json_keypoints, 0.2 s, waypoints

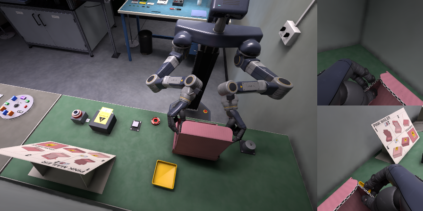R 666 -146 1072, 69 32 -65, 42 -91 0, 0, tips 20 41 123, 27 56 126, 6 52 125, -10 43 56, -22 41 51. L 665 81 1071, 70 -31 -65, -41 -91 -1, 0, tips 17 -44 123, 25 -59 126, 3 -54 125, -10 -43 56, -22 -42 51. Base. Camera 991 -182 1699, -58 -11 -81, -20 98 1
{"right": {"points": [583.0, -185.1, 1149.2, 661.7, -137.2, 1071.8, 670.2, -155.3, 1071.8], "thumb": [19.5, 41.1, 123.1], "index": [26.5, 56.4, 126.3], "middle": [5.7, 52.5, 124.8], "ring": [-10.1, 42.7, 56.0], "little": [-21.8, 41.4, 50.9]}, "left": {"points": [581.1, 117.3, 1149.2, 660.4, 71.4, 1071.1, 668.6, 89.7, 1071.3], "thumb": [17.4, -43.7, 122.8], "index": [25.4, -59.3, 126.4], "middle": [3.4, -54.4, 124.6], "ring": [-10.0, -43.5, 55.7], "little": [-21.8, -41.7, 51.1]}, "base": [0.0, 0.0, 0.000]}

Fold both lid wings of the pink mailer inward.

{"right": {"points": [583.6, -176.3, 1148.8, 660.4, -124.7, 1071.7, 669.8, -142.7, 1071.6], "thumb": [19.5, 67.1, 110.1], "index": [20.3, 38.2, 118.7], "middle": [4.9, 38.0, 116.5], "ring": [-10.2, 43.0, 56.0], "little": [-21.4, 41.4, 50.8]}, "left": {"points": [581.5, 109.0, 1148.7, 658.9, 59.4, 1070.9, 667.8, 77.3, 1070.9], "thumb": [19.6, -68.8, 108.8], "index": [20.4, -38.7, 118.1], "middle": [4.9, -40.8, 117.0], "ring": [-10.1, -43.7, 55.4], "little": [-21.2, -41.0, 51.1]}, "base": [-0.1, -0.1, 0.000]}
